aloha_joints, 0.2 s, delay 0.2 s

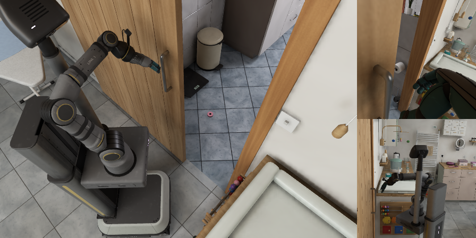R joints -11 -28 54 106 -21 74 114, 230 310 1144, 29 40 -87, 81 -58 1, 46, tips 13 10 104, 18 69 105, 4 69 105. Torso joints 499. Camera 358 -448 1894, -2 54 -84, 100 -1 -4
[-0.200, -0.485, 0.941, 1.842, -0.366, 1.285, 1.995, 0.57, 0.013, 0.010, 0.104, 0.018, 0.069, 0.105, 0.004, 0.069, 0.105, 0.499]

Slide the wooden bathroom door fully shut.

[-0.111, -0.403, 1.047, 1.820, -0.422, 1.249, 2.052, 0.43, 0.013, 0.016, 0.104, 0.018, 0.064, 0.105, 0.004, 0.064, 0.105, 0.499]
